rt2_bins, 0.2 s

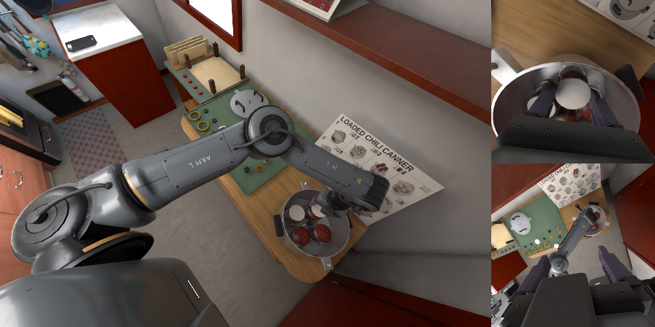R 450 -13 747, 16 11 -98, -31 -94 -16, 94. L 514 -57 126, 0 0 -100, 14 -99 0, 63. Base. Head 47 63. Camera 203 46 790, 31 33 -89, 73 -68 0

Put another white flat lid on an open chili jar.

0 128 128 128 128 128 128 0 127 127 118 128 128 128 109 128 128 128 128 128
